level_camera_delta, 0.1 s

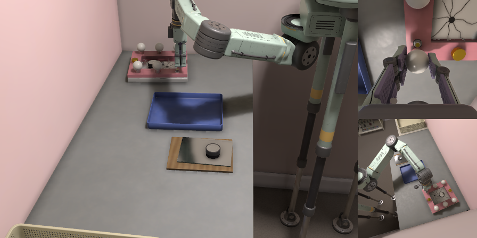R -5 767 1524, 0 100 0, 1 0 100, 35. Base. Camera 860, -1 57 82, 100 2 0

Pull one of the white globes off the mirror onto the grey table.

R541507497500500500491 B500500500
